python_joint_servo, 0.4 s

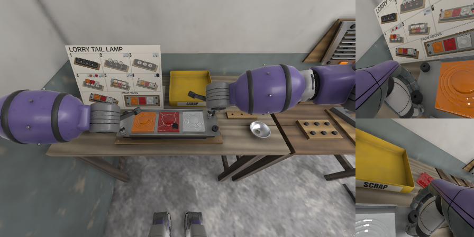R joints 100 39 -113 113 -139 83 -61, 472 -155 59, 0 1 -100, 85 -53 0, 32, tips 14 23 124, 23 70 125, 6 70 125, -10 41 62. L joints 94 57 -111 130 34 -91 123, 387 237 57, 0 0 -100, -76 -65 0, 31, tips 14 -23 124, 23 -69 125, 6 -69 125, -10 -41 59. Torso joints 506. Base. Head 0 54. Camera 113 0 511, 58 0 -81, 0 -100 0
right.servo_j([1.752, 0.677, -1.964, 1.970, -2.424, 1.452, -1.072])
right.gripper.move(0.032)
right.move_thumb(0.014, 0.023, 0.124)
right.move_index(0.023, 0.070, 0.125)
right.move_middle(0.006, 0.070, 0.125)
right.move_ring(-0.010, 0.041, 0.062)
left.servo_j([1.646, 1.000, -1.932, 2.277, 0.587, -1.596, 2.151])
left.gripper.move(0.031)
left.move_thumb(0.014, -0.023, 0.124)
left.move_index(0.023, -0.069, 0.125)
left.move_middle(0.006, -0.069, 0.125)
left.move_ring(-0.010, -0.041, 0.059)
torso.move(0.506)
base.move(0.000, 0.000, 0.000)
head.move(-0.001, 0.948)

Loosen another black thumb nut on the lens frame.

right.servo_j([1.698, 0.425, -1.873, 1.601, -1.993, 1.803, -0.456])
right.move_thumb(0.014, 0.023, 0.125)
right.move_index(0.023, 0.071, 0.125)
right.move_middle(0.006, 0.069, 0.125)
right.move_ring(-0.010, 0.041, 0.066)
left.servo_j([1.745, 1.295, -2.063, 2.269, 0.492, -0.832, 1.255])
left.gripper.move(0.032)
left.move_thumb(0.015, -0.023, 0.124)
left.move_index(0.024, -0.070, 0.125)
left.move_middle(0.006, -0.070, 0.125)
left.move_ring(-0.010, -0.041, 0.066)
torso.move(0.508)
head.move(-0.001, 0.946)
